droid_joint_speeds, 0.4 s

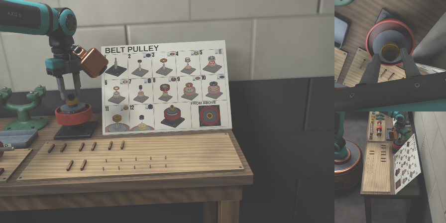R joints -21 8 93 0 79 115, 695 240 126, 0 0 -100, 100 -7 0, 40. Camera 195 -633 418, 69 63 -36, 66 -75 -5

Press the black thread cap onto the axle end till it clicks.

[0.00, 0.00, -0.03, 0.00, 0.03, 0.00, 0.64]
